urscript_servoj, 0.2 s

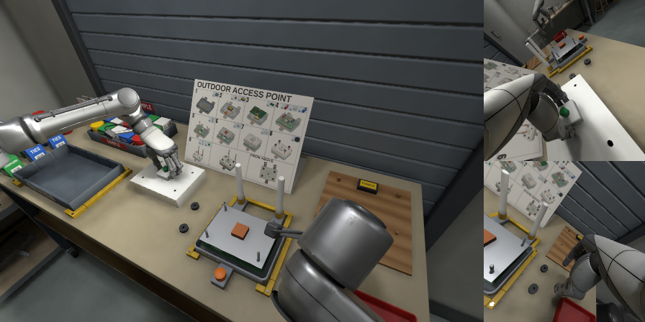R joints 25 65 -32 137 35 -88 69, 544 -320 124, 0 0 -100, 99 -14 0, 26, tips 14 22 134, 16 80 136, 7 47 80, -11 43 71. L joints 67 40 -59 64 111 -75 -70, 722 175 58, -1 0 -100, 16 99 0, 46, tips 13 -15 134, 26 -78 136, 7 -78 135, -11 -46 60. Torso joints 742. Base. Camera 262 -271 573, 71 28 -64, 32 -95 -6
servoj([0.4315, 1.1429, -0.5623, 2.3943, 0.6177, -1.5391, 1.2085]) # right
rq_move(192) # right
set_thumb([0.014, 0.022, 0.134]) # right
set_index([0.016, 0.080, 0.136]) # right
set_middle([0.007, 0.047, 0.080]) # right
set_ring([-0.011, 0.043, 0.071]) # right
servoj([1.1764, 0.7055, -1.0270, 1.1125, 1.9327, -1.3153, -1.2278]) # left
rq_move(141) # left
set_thumb([0.013, -0.015, 0.134]) # left
set_index([0.026, -0.078, 0.136]) # left
set_middle([0.007, -0.078, 0.135]) # left
set_ring([-0.011, -0.046, 0.060]) # left
set_torso([0.742])
set_base([0.000, 0.000, 0.0000])

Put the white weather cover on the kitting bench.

set_thumb([0.013, 0.021, 0.134]) # right
set_index([0.017, 0.080, 0.136]) # right
set_middle([0.006, 0.047, 0.079]) # right
set_ring([-0.011, 0.043, 0.070]) # right
servoj([1.1756, 0.7066, -1.0262, 1.1129, 1.9335, -1.3161, -1.2280]) # left
rq_move(138) # left
set_thumb([0.013, -0.014, 0.134]) # left
set_index([0.026, -0.079, 0.136]) # left
set_middle([0.007, -0.079, 0.135]) # left
set_base([0.000, 0.000, -0.0001])
